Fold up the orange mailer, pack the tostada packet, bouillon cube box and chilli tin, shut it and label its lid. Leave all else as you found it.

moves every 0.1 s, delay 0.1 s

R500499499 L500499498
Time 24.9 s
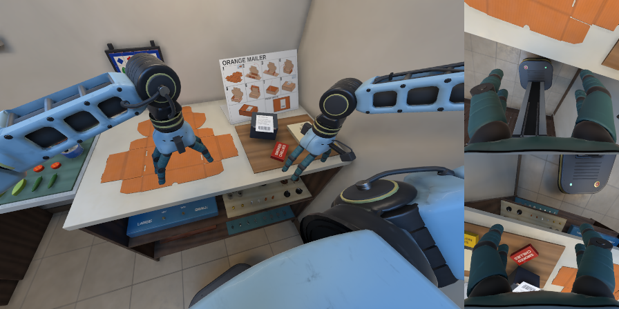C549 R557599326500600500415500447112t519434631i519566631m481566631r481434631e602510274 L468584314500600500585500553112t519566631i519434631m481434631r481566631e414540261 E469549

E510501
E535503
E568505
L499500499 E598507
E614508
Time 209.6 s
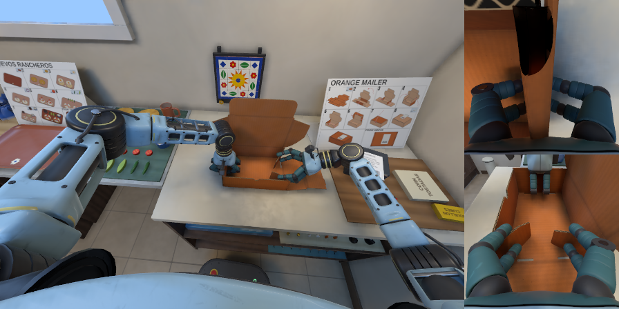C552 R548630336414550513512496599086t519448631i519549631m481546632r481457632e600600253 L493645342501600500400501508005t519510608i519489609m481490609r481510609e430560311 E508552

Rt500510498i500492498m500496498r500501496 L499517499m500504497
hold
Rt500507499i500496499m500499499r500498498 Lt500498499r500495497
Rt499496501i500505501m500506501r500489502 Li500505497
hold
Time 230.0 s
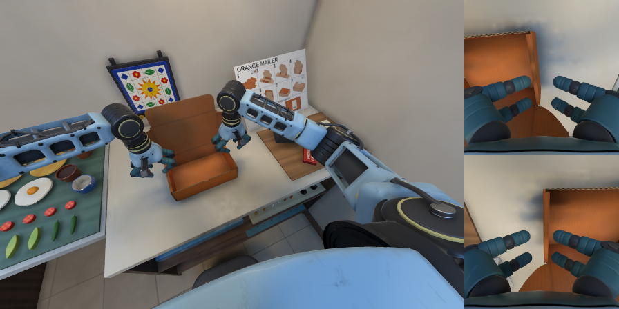C552 R500615348499600501409500459028t519478609i519522609m481522609r481478609e568577316 L436613321503600503405504469028t519522609i519478609m481478609r481522609e391544258 E480552

R530486497 L432463467508538490500
R520492498 L437468470508535491500
L445473473507531493500
R505499500 L456479479505524494500
L466484484504518496500
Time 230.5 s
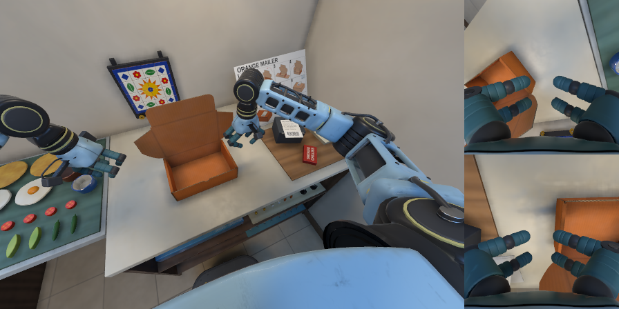C552 R511609348500600500409500459028t519478609i519522609m481522609r481478609e579571316 L412598310519598509403517518028t519522609i519478609m481478609r481522609e378544232 E480552

L479490490502512497500
L489495494501506499500
L497498497
hold
hold
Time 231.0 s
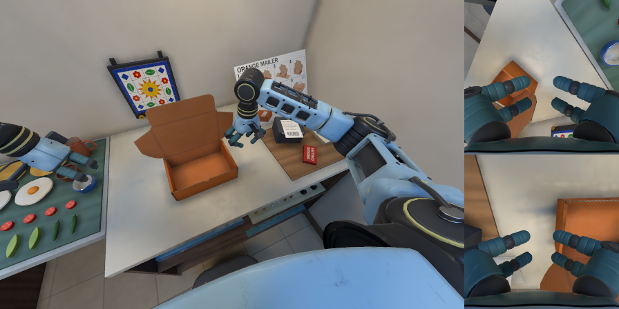C552 R511609348500600500409500459028t519478609i519522609m481522609r481478609e579571316 L403594306525596509408520534028t519522609i519478609m481478609r481522609e376545225 E480552

hold
hold
R501500498
R503499497 L501500498
hold
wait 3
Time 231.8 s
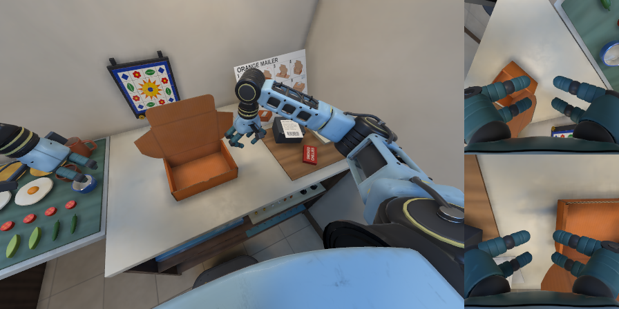C552 R511609348500600500409500459028t519478609i519522609m481522609r481478609e579571316 L403594305524597509408520534028t519522609i519478609m481478609r481522609e376545225 E480552

Rt500499501i500501501m500501501r500499501
Rt500487510i500513510m500513510r500487510
Rt500467517i500539517m500539518r500461517
Rt500448511i500561507m500561508r500439507
Rt500443495i500557496m500558496r500442496
hold
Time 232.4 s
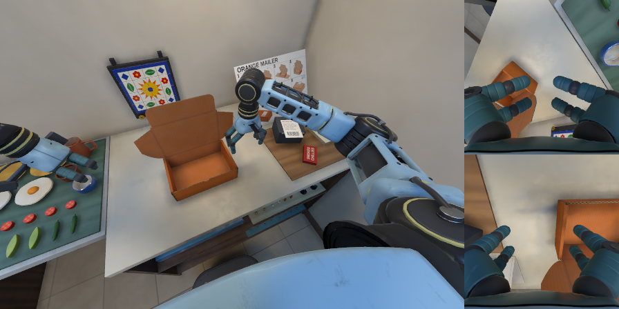C552 R512609348500600500409500459112t519436626i519565626m481565626r481435626e579571316 L403594305524597509408520534028t519522609i519478609m481478609r481522609e376545225 E480552

Ri500520489m500520489r500480489
Rt500493495
Rt500496497
hold
Lt500501502i500499502m500499502r500501502
Lt500510512i500490512m500490512r500509512
